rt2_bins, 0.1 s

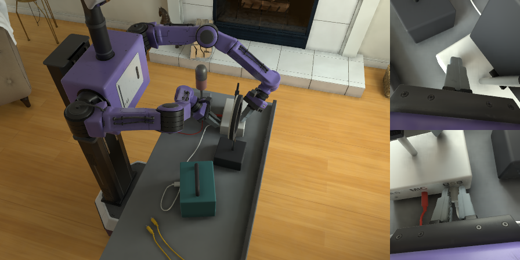R 437 153 40, 71 6 -70, 8 -100 0, 17. L 554 172 78, -43 -53 -73, -77 63 0, 0. Base. Camera 648 -830 1140, -20 63 -75, 96 28 -2

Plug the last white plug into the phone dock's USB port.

0 128 128 128 128 128 128 255 128 128 128 128 128 128 255 128 128 128
